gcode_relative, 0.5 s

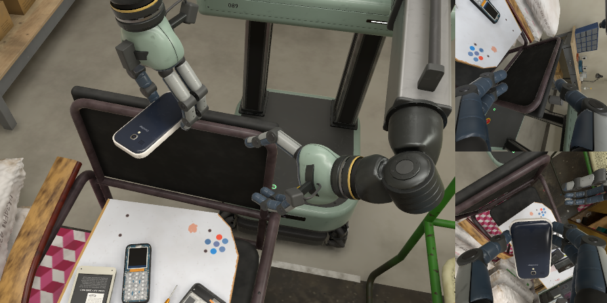R 599 -217 298, 0 14 -99, 47 88 13, 58, tips 0 -37 145, 12 37 146, -12 38 146. L 604 -80 184, -31 -79 -52, -51 -32 80, 75, tips 0 47 146, 12 -46 147, -12 -46 147. Camera 1014 -54 739, -61 -12 -78, -19 98 0

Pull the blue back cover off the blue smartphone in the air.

T1 G91 G1 X8.4 Y19.4 Z50.7 A2.8 B0.9 C-15.8 S42.8
T2 G91 G1 X-4.2 Y-21.9 Z28.0 A-19.7 B-5.2 C-2.6 S75.9
